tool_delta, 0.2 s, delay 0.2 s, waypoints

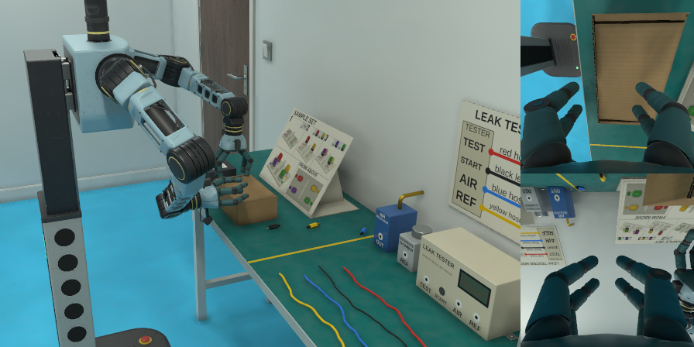R -53 659 1585, 91 -7 40, -40 0 91, 23, tips 19 -20 131, 19 20 131, -19 20 131, -19 -20 131. L -89 685 1788, -4 100 -2, 91 5 40, 75, tips 19 46 131, 19 -45 131, -19 -46 131, -19 46 131. Base. Camera 831, 0 36 93, 100 -1 0

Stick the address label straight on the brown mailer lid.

R499499501501500500500t500500500i500500500m500501500r500500500 L500500500500500500501t500500500i500500500m500500500r500500500 B500499500
